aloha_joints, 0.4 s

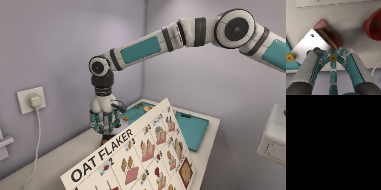R joints -36 58 56 0 66 -7, 631 418 904, 0 0 -100, 73 69 0, 19, tips 0 -17 146, 16 -6 146, 10 14 146, -10 15 147, -17 -6 146. Torso joints 661. Base. Camera 166 722 1259, 62 -70 -36, -73 -68 4
[-0.629, 1.005, 0.978, 0.004, 1.157, -0.127, 0.12, 0.000, -0.017, 0.146, 0.016, -0.006, 0.146, 0.010, 0.014, 0.146, -0.010, 0.015, 0.147, -0.017, -0.006, 0.146, 0.661, 0.000, 0.000, 0.000]

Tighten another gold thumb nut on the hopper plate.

[-0.629, 1.003, 0.980, 0.003, 1.157, 0.751, 0.03, 0.000, 0.004, 0.133, -0.011, 0.004, 0.126, -0.009, -0.009, 0.126, 0.007, -0.011, 0.126, 0.012, 0.004, 0.125, 0.661, 0.000, 0.000, 0.000]
